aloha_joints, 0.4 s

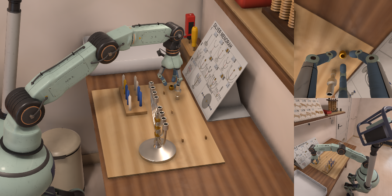R joints -20 49 41 -4 79 26, 614 227 46, 0 0 -100, 100 -10 0, 38, tips 0 -27 147, 23 13 146, -23 14 146. Torso joints 143. Base. Camera 27 -1601 1201, 21 81 -54, 97 -25 0
[-0.356, 0.852, 0.717, -0.072, 1.383, 0.460, 0.27, 0.000, -0.027, 0.147, 0.023, 0.013, 0.146, -0.023, 0.014, 0.146, 0.143, 0.000, 0.000, 0.000]

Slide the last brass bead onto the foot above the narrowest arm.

[-0.353, 0.854, 0.746, -0.072, 1.353, 0.460, 0.27, 0.000, -0.028, 0.147, 0.023, 0.013, 0.146, -0.023, 0.014, 0.146, 0.143, 0.000, 0.000, 0.000]
